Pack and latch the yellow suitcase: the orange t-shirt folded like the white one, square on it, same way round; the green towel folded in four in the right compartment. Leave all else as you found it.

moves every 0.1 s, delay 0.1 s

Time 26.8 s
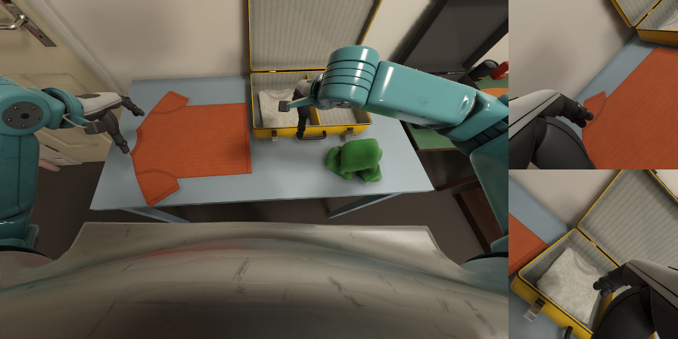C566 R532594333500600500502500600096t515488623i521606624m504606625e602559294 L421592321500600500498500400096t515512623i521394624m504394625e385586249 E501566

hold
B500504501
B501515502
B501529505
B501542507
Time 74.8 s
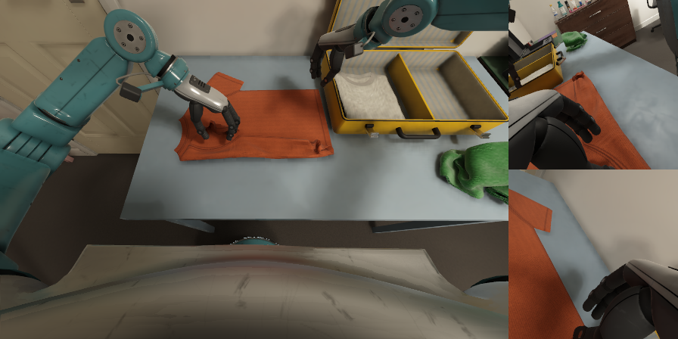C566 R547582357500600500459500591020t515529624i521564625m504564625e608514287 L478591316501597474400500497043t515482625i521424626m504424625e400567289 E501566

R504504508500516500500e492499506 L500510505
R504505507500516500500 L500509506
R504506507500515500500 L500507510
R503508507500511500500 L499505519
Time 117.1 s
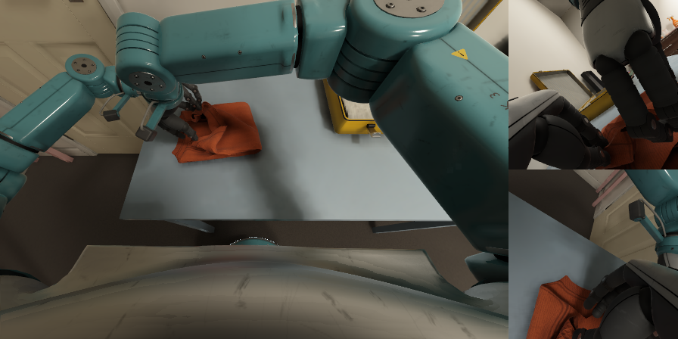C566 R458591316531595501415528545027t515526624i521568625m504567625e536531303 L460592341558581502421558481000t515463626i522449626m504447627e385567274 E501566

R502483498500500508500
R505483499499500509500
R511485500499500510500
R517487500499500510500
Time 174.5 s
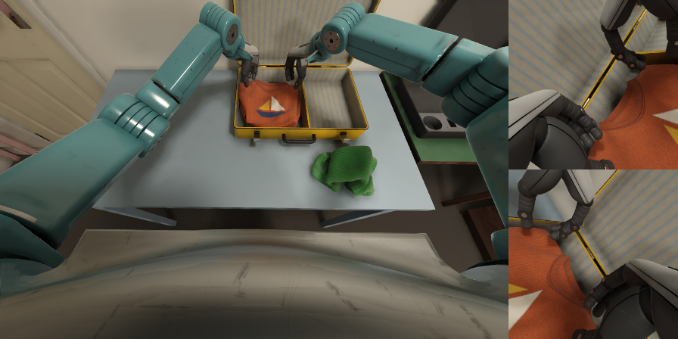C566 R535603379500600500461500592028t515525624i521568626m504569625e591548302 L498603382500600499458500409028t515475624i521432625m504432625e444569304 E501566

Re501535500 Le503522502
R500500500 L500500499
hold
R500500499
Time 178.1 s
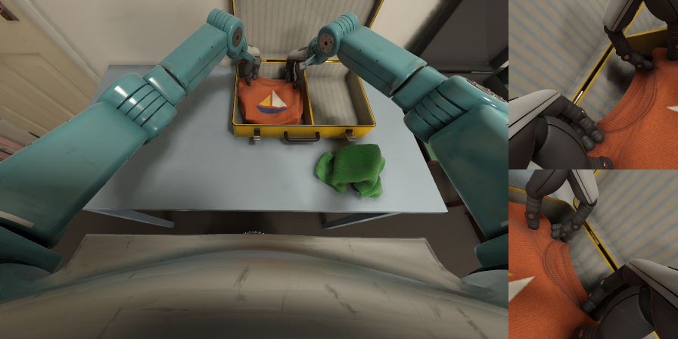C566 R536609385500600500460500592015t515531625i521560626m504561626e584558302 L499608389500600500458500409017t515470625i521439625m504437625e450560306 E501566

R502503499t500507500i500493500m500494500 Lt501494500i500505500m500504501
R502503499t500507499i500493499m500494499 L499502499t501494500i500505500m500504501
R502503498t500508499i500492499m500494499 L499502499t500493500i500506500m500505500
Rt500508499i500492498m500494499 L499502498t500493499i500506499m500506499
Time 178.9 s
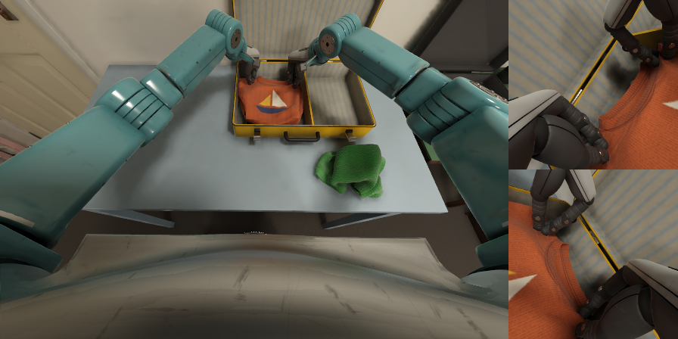C566 R536609385500600501460499592002t515535625i522553626m504551627e585558301 L498608388500600500458500409000t515459625i521449626m504449626e448561306 E501566

Rt501516496i499491497m501497497 Li500502499m500501499
Rt501517495i499489496m500495497 Lt501493498i499504499m500501499
Lt501490496i499506497m500502498
Lt502488496i499509497m500504499
Lt502489496
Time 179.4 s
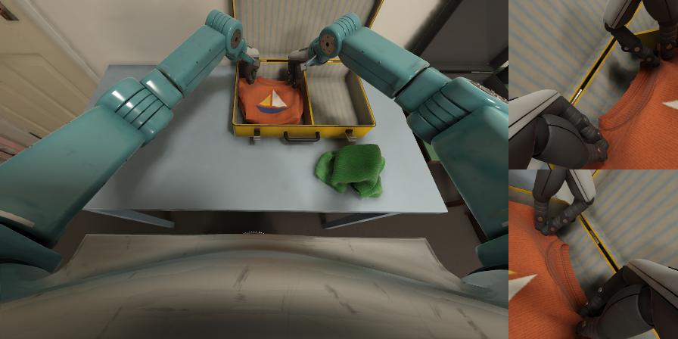C566 R536609385500600501460499592000t515537626i523552626m504552626e585558301 L498608388500600500458500409000t514456624i522449626m504451625e448561306 E501566

R501502499 L500500500
R501500497 L500499499t502489496m501503498
R501497496 L500496497t502488496i498508497
R500493494 L500492495
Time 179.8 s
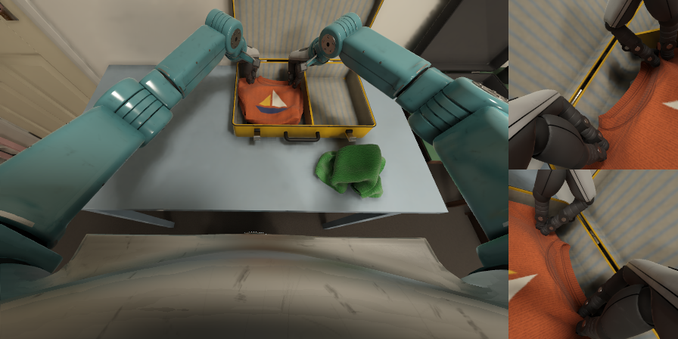C566 R537608384500600500460500592000t515537626i523552626m504552626e586558301 L498608388500600500458500409000t514456624i522450625m504451625e448562306 E501566

R500489493 L500489493
R500486491 L500487491
R500485491 L499487491
R500486492 L500487492
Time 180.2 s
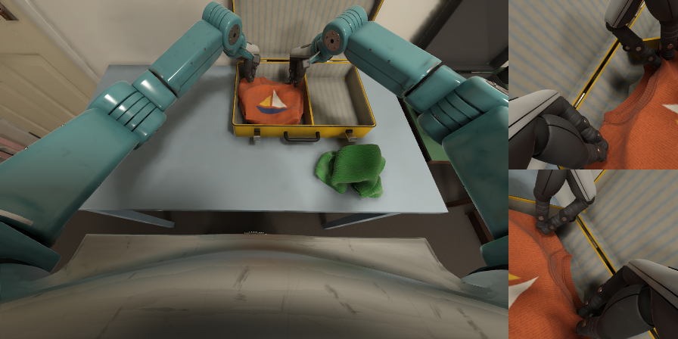C566 R536604381500600501460499592000t515537626i523552626m504552626e589557300 L498603385500600500458500409000t514456625i521450626m504451625e444563306 E501566

R500489494 L500490494
R500493495 L500493495t502498499i500501499m500499500e494497501
R500496497 L500496497
L500497499t502497499i500502499
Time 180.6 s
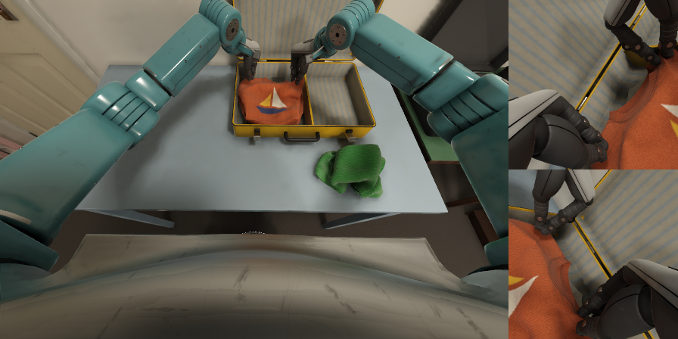C566 R536600378500600501460499592000t515537626i523552626m504552626e592555299 L498600382500600500458500409000t514458625i521450625m504450625e441563306 E501566

Lt502497499i500501500
R500500500
L500500500t501497499i500499500
Lt501497499m500501500
hold
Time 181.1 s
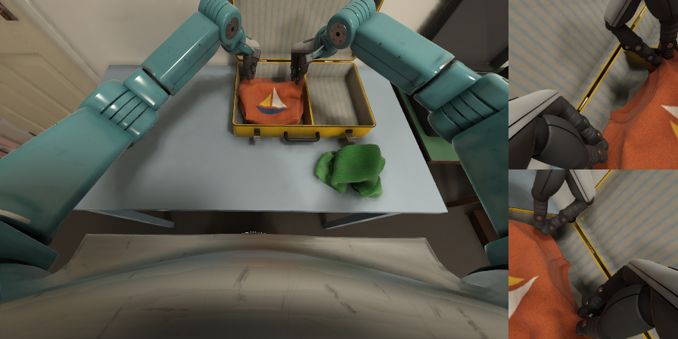C566 R536599378500600500460500592000t515537626i523552626m504552626e592555299 L498599382500600500458500409000t514458625i521450626m504450625e441562306 E501566

hold
Lt501497499
Li501499500
Lt501497499i501498500
Lt501498499
hold
hold
Lt501497499
hold
hold
hold
hold
hold
Lt500497499
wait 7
Lt500498499
hold
Lt500497499
hold
hold
hold
hold
hold
Li501497500
Li501497500
Li501497500
hold
hold
L501501502i501496501
L501501504t500502499i501493501m500496500
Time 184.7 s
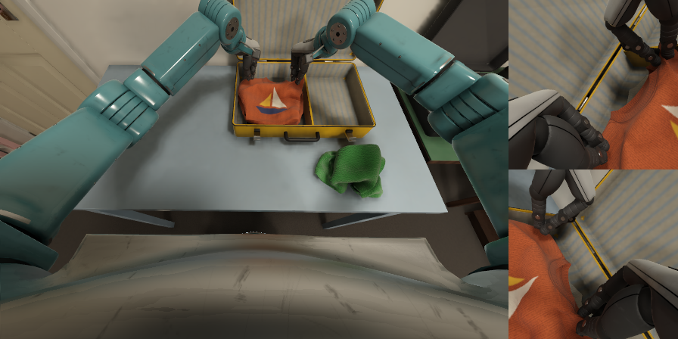C566 R536599378500600500460500592000t515537626i523552626m504552626e592555299 L498599382500600500458500409000t513459624i522451625m504451625e441562306 E501566

L502502506t500511500i501485502m500488501
L503503507t500518500i502479501m500485500
L504504509t500516500i500482499m500488499
L504505510t501509500i499490499m500490500
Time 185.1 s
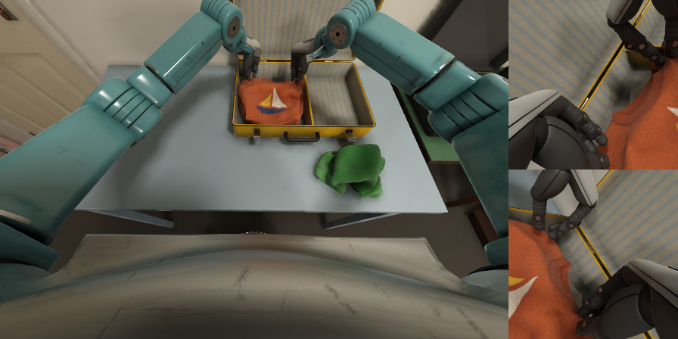C566 R536599378500600500460500592000t515537626i523552626m504552626e592555299 L499600384500600500458500409014t513469624i523439627m504440626e443561306 E501566

L504507510
L503510508i499500500
L502511505t501499501m500499500
L501512503
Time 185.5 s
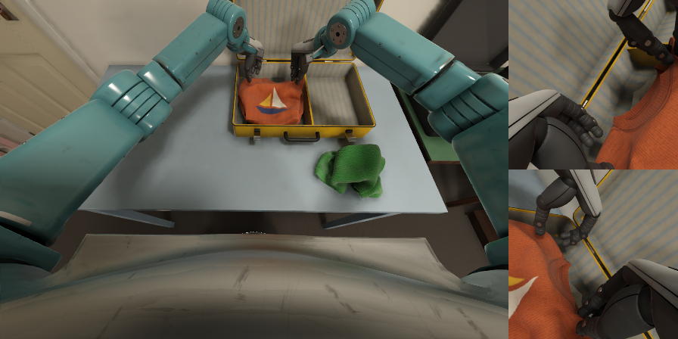C566 R536599378500600500460500592000t515537626i523552626m504552626e592555299 L501604388500600500458500409033t514478624i522429626m504431625e450558307 E501566

L501511502e503498500
L500510502e502497501
L500507502i499501500e501498501
L500506500t500499500e500499500
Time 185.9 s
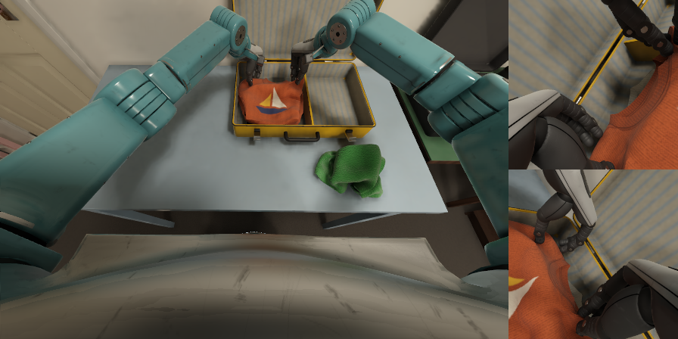C566 R536599378500600500460500592000t515537626i523552626m504552626e592555299 L501608389500600500458500409031t515476625i522430626m504431625e451558307 E501566

hold
hold
Lt501498499
hold
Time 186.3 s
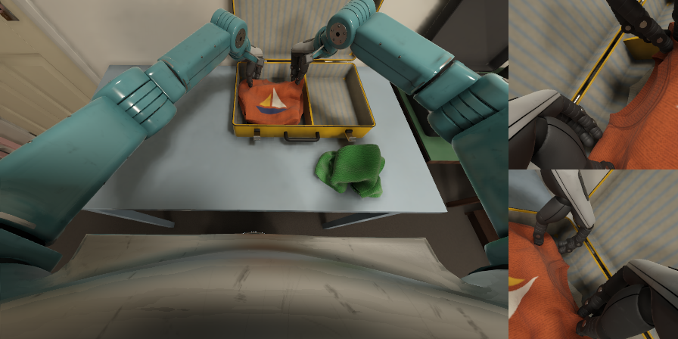C566 R536599378500600501460500592000t515537626i523552626m504552626e592555299 L501609389500600500458500409031t515477625i521431626m504431625e451557307 E501566

hold
L500504500
L500505500t501498500
hold
Lt501497500
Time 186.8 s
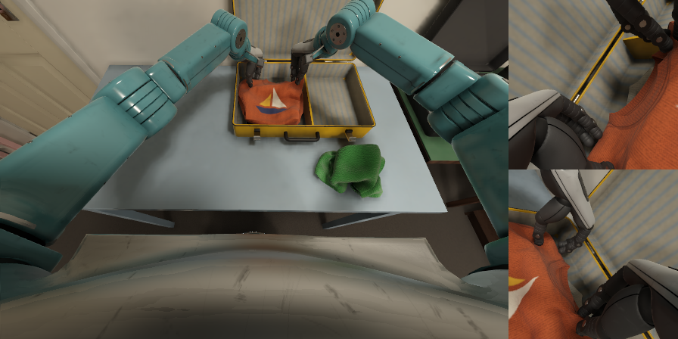C566 R536599378500600501460499592000t515537626i523552626m504552626e592555300 L501609389500600500458500409031t515477624i521431626m504431625e451557307 E501566

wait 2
L500506502497500502500
L501506501494500503500
L501506500495500502500t501497500
hold
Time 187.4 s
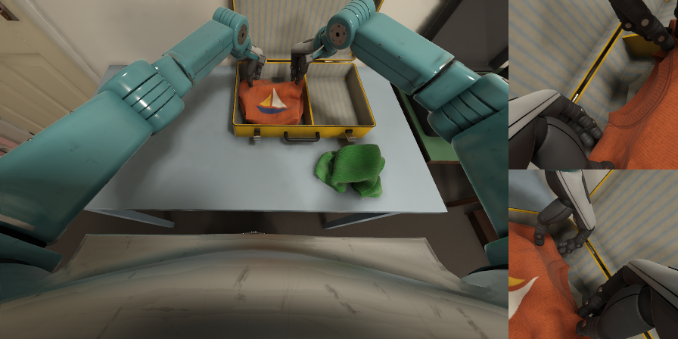C566 R536599378500600501460500592000t515537626i523552626m504552626e592555300 L501609390498600496458495409031t515476624i521431626m504431625e458553307 E501566

Li500500499
hold
hold
Lt501495500i500504500m500505500
hold
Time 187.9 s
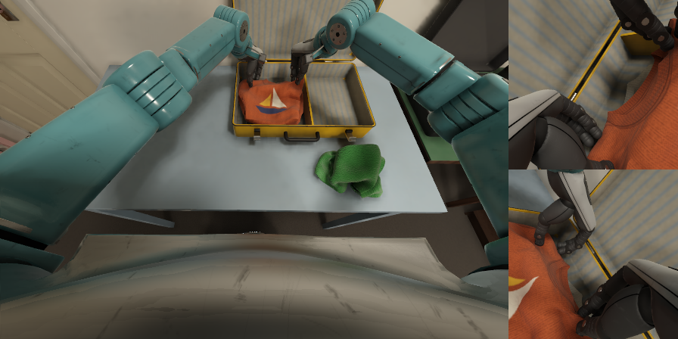C566 R536599378500600501460500592000t515537626i523552626m504552626e592555299 L501609389497600494458493410030t515475624i521431625m504431625e460551307 E501566

Lt500498500m500505500
Lt500501500i500504500m500505500
Li500504500m500505500
Li500504500m500505500
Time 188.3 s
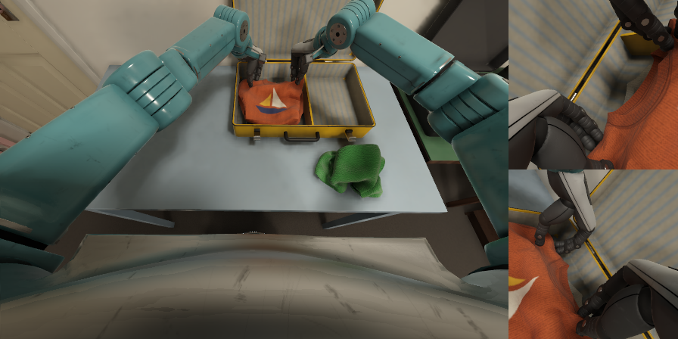C566 R536599378500600501460500592000t515537626i523552626m504552626e592555299 L501609389497600494458493410024t514475624i521435625m504437625e460551307 E501566

Lt501500500i500505500m500505500
Li500505500m500505500
Li500505500m500505500
Li500505500m500506500
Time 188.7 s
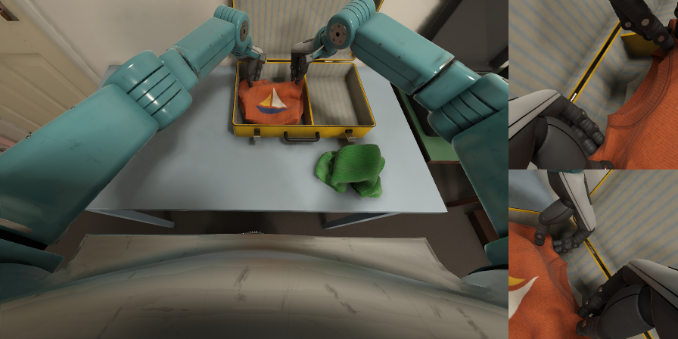C566 R536599378500600501460500592000t515537626i523552626m504552626e592555299 L501609389497600494458493409018t514475624i521441625m504443626e461551307 E501566

Li500505500m500506500
Li500506499m500506499
Li500507499m500506499
hold
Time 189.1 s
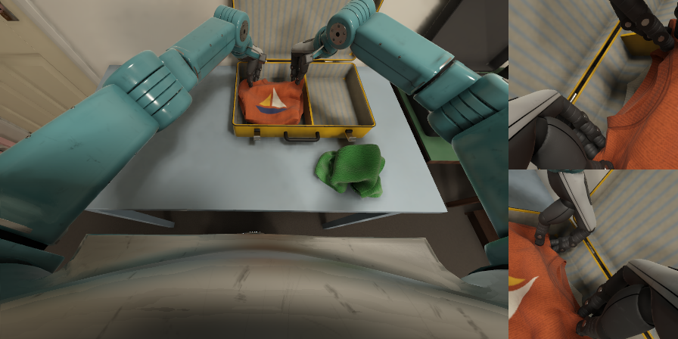C566 R536599378500600501460500592000t515537626i523552626m504552626e592555299 L501609390497600494458493409013t514476624i521446626m504450626e461551307 E501566

Li500505499m500502500
Lt501496500i500502500
Lt501491499i499504499m500502499
Lt502487498i499507497m500504498
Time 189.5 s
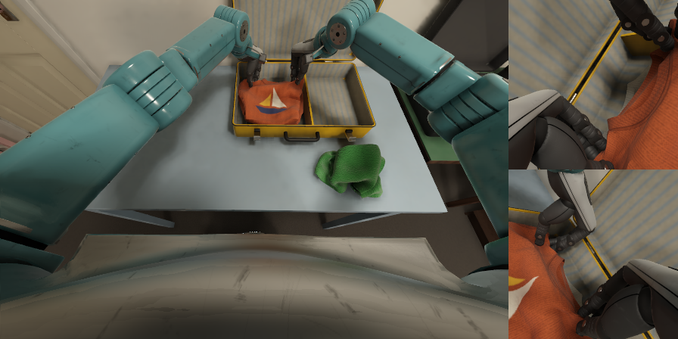C566 R536599378500600501460500592000t515537626i523552626m504552626e592555299 L501609390497600494458494409009t514476624i522449626m504453626e461551307 E501566

Lt502485497i499509497
hold
hold
hold
Lt501488497
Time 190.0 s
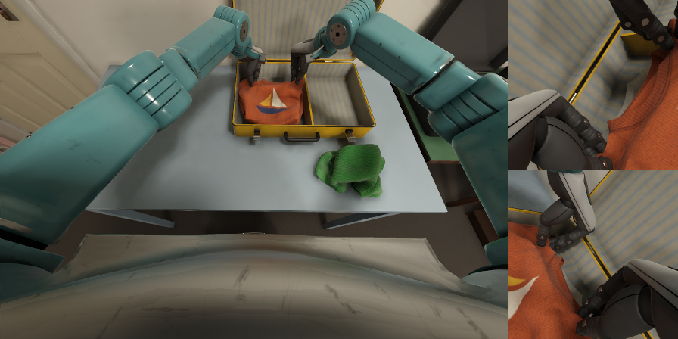C566 R536599378500600501460499592000t515537626i523552626m504552626e592555299 L501609389497600494458493409002t515471624i521453625m504454625e460551307 E501566

Li499506497
hold
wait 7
L499501500
L499498500501500499500e483505503
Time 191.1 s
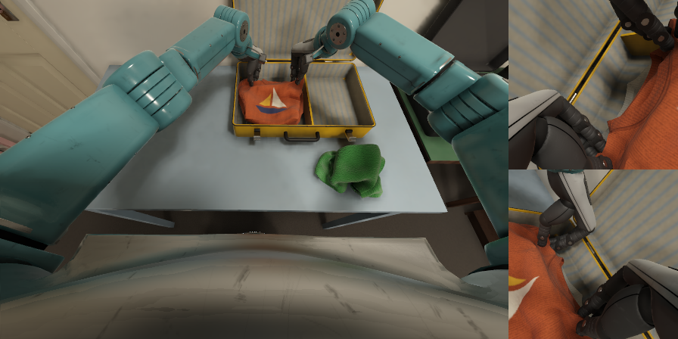C566 R536599378500600501460499592000t515537626i523552626m504552626e592555299 L501609389497600494458493409002t515471624i521453624m504454625e460551307 E501566

L499493498503500499500i499506498e472506506
L499489495503500499500
L499485492503500498500
L499484490503500498500
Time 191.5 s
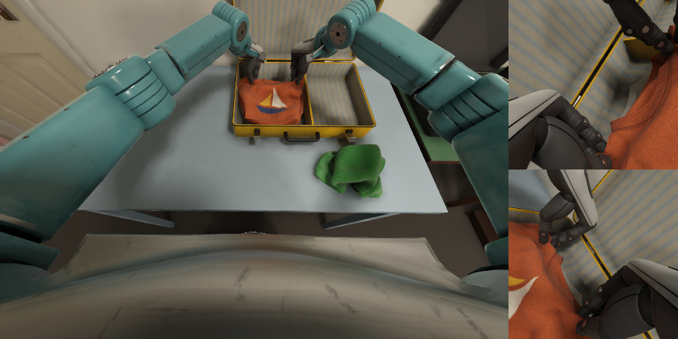C566 R536599378500600500460500592000t515537626i523552626m504552626e592555299 L501606388498600497458497409001t515469624i521453625m504454625e451553308 E501566

R500500499 L498486487
L497489483
R500499498 L497491482500500500500
R500498497 L498491482
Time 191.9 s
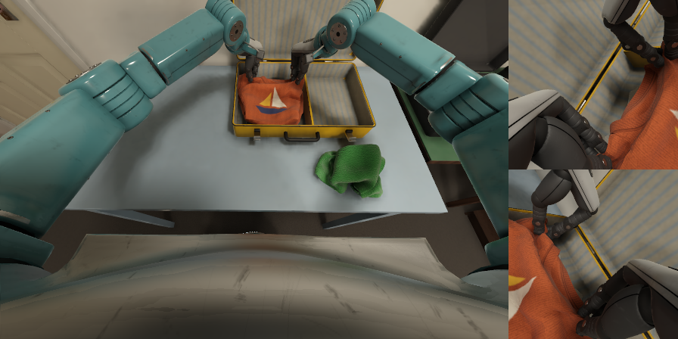C566 R536599378500600500460500592000t515537626i523552626m504552626e592555299 L500601383500600500458500409001t515469624i521453624m504454625e440555308 E501566

R500496492 L499492481
R500495487 L499493481
R500494483 L499494481
R499494481 L500494482
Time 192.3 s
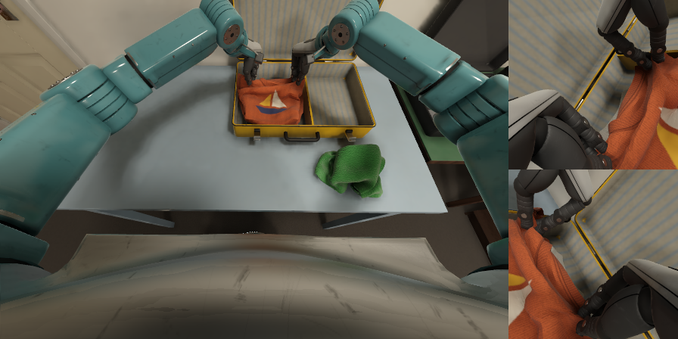C566 R536598375500600501460499592000t515537626i523552626m504552626e594555298 L499597375500600501458500409001t515469624i521453624m504454625e433556307 E501566

R500495482 L500495484
R500495485 L499496486
R500496489 L500497489
R499497492 L500498493
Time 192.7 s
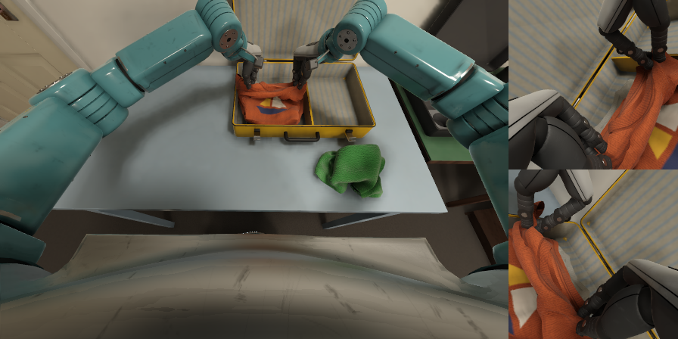C566 R536595368500600501460499592000t515537626i523552626m504552626e599555295 L499595369500600500458500409001t515469624i521453624m504454625e428557307 E501566

R500499496 L500499497
hold
hold
hold
hold
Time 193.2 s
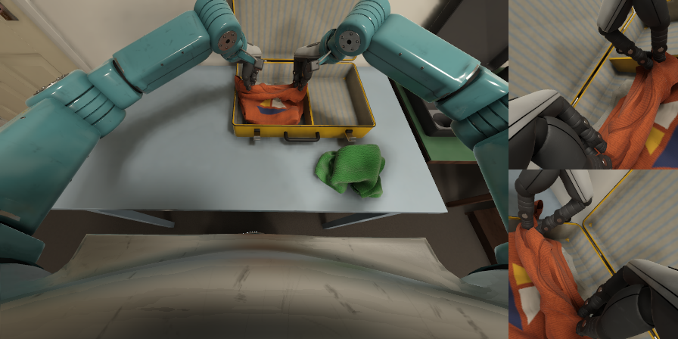C566 R536595365500600500460500592000t515537626i523552626m504552626e600555295 L499595367500600500458500409001t515469624i521453624m504454625e427558306 E501566

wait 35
R500498497 L500498496
R500496492 L500496492
R500493487 L499493487
R500491483 L499491483500501500500
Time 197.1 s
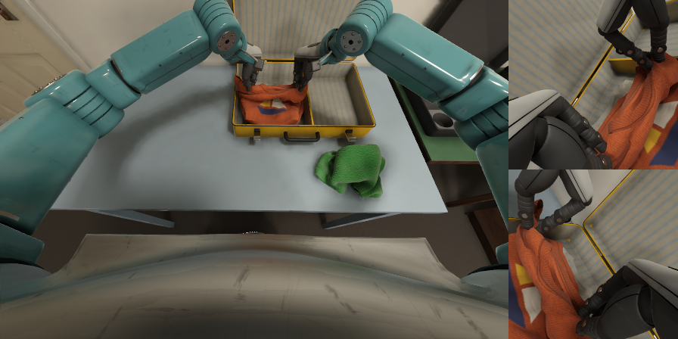C566 R536593363500600501460499592000t515537626i523552626m504552626e602555294 L499593364500600500458500409001t515469624i521453624m504454625e426558306 E501566

R500490479 L499490479
R499490476499499500500 L500490476500501500500
R500491474 L500491474500502500500
R500492473 L499493473
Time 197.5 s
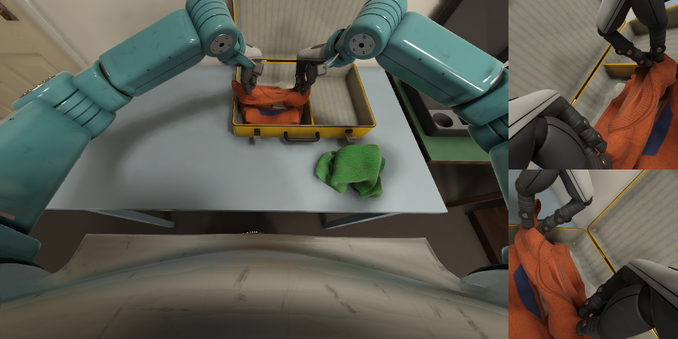C566 R536590354500600500460500592000t515537626i523552626m504552626e605554292 L499589356500600501457501410001t515469624i521453624m504454625e423558305 E501566

R500495473499499499500e511495493 L499496472498501500500
R500498473 L500498473498501501500
R499500473498499499500 L500500473498502501500
R500502473497498499500 L500501473497502502500
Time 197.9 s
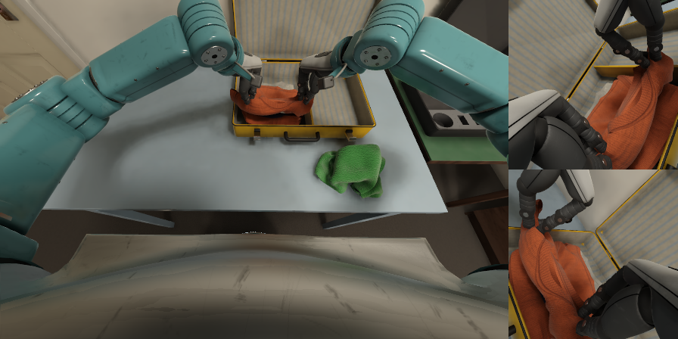C566 R536588343501600500459501591000t515537626i523552626m504552626e609552288 L498588344499600500455499411001t515469624i521453624m504454625e419559304 E501566

R499502473496498499500 L500502472496501502500
R500503473496499499500 L501503472496501502500
R500504473496499498500 L501504473496502502500
R500505473496498498500 L500505473496502502500
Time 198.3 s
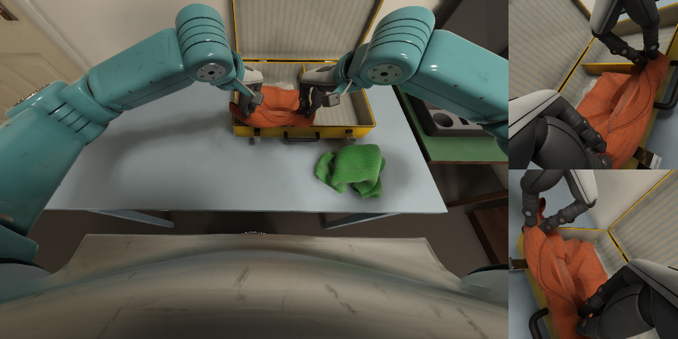C566 R536589331502600495457506590000t515537626i523552626m504552626e612553286 L498589332497600495453494412001t515469624i521453624m504454625e418560303 E501566

R499506474496498498500 L500507473496502502500
R500508475496498498500 L500508474496501502500
R500511475496499498500 L501511475496501502500
R499514476495499498500e502502498 L501513476496502503500
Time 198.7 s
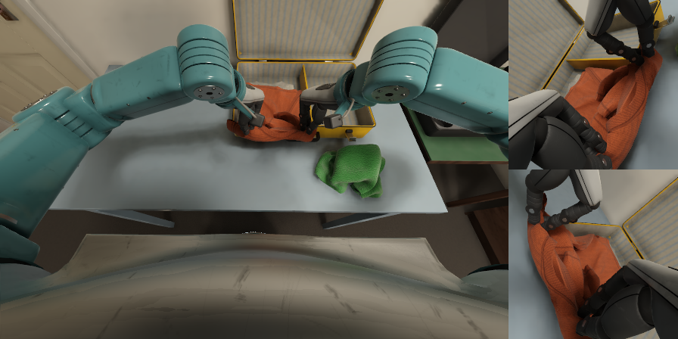C566 R536592320506599490455512588000t515537626i523552626m504552626e613554284 L498592321494599490452488413001t515469624i521453624m504454625e419562303 E501566

R499515477495498497500 L500515478495502503500
R499516478495498497500 L500516478495502502500
R499517478496498498500 L500517478496502502500e500507496
R499517480497499499500 L500517479497502502500
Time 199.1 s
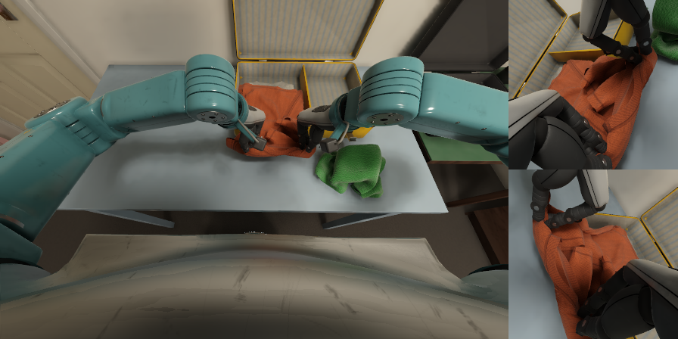C566 R535599309510598483453520586000t515537626i523552626m504552626e614556283 L498599310490598483449481416001t515469624i521453624m504454625e420567301 E501566

R500517482497499499500 L500517482497502502500
R500516486497499499500 L500516486497502501500
R500513490498499499500 L500513490498501501500
R500510493 L500510493499501501500
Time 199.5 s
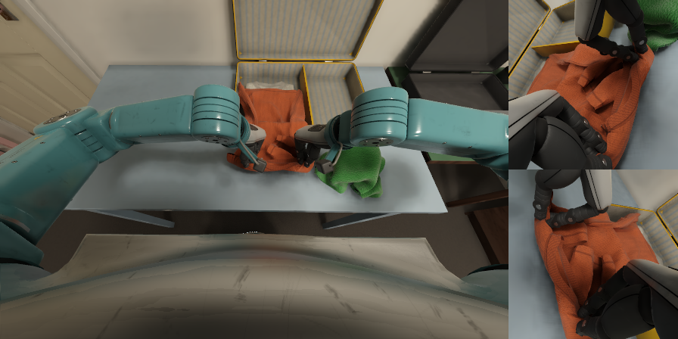C566 R535605304511597480452523585000t515537626i523552626m504552626e614559281 L498605304488597480448477418001t515469624i521453624m504454625e420570299 E501566

R500505496499500499500
L500502499
hold
L500500500
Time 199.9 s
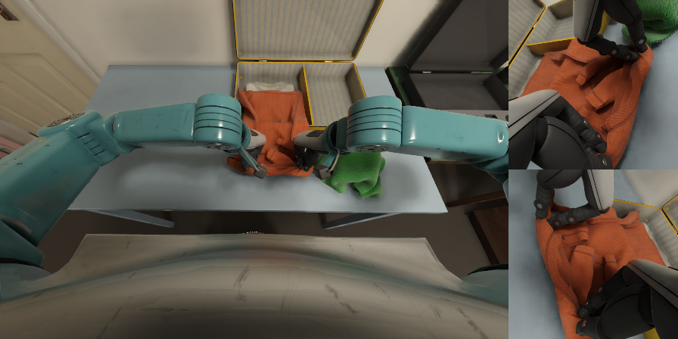C566 R535607302512597479453524585000t515537626i523552626m504552626e614560281 L498607303487597480447476418001t515469624i521453624m504454625e420571299 E501566

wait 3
R500501499 L500501498
R500503497 L500503496499500500500
R500505493499499499500 L500505493498500501500
R500506491498499499500 L500506491498501501500
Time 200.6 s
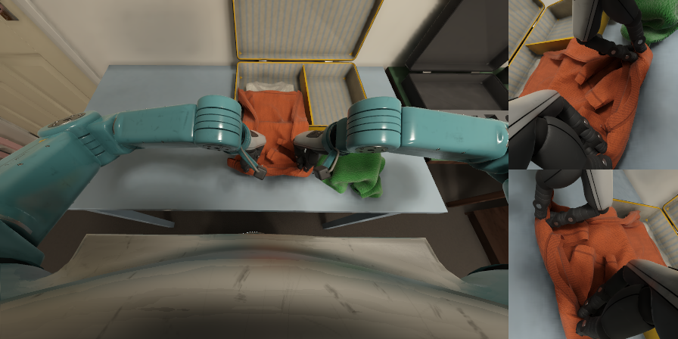C566 R535607302512597479453524585000t515537626i523552626m504552626e614561281 L498607302487597480447476418001t515469624i521453624m504454625e420571299 E501566

R499508489497499499500 L500507489498501502500
R499508488497499499500 L500508489498501502500
R500508487497499498500 L501509488497501502500
R500508488497499498500 L501509488497501502500
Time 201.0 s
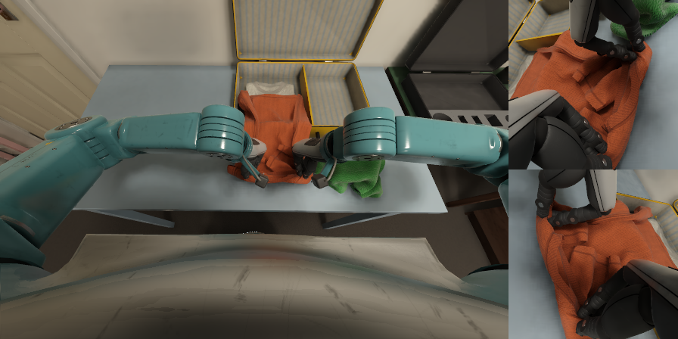C566 R535610297514596476452528583000t515537626i523552626m504552626e613562280 L498610298484596477447472420001t515469624i521453624m504454625e421573298 E501566

R500508489497499498500 L500508488497501502500
R500507490497499498500m501495498 L500506490497501501500
R500505492 L500505493498501501500
R500504495499499499500 L501504495499501501500
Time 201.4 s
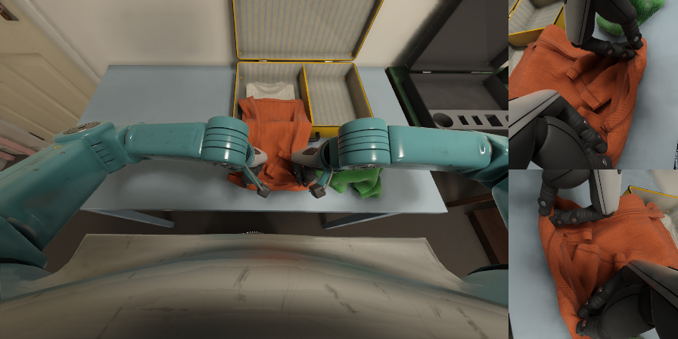C566 R535613292517594472452533581000t515537626i523552626m504552626e612564280 L498613293482595473447467422001t515469624i521453624m504454625e422575297 E501566

R500503497
R500502499499500500500 L500501499
hold
hold
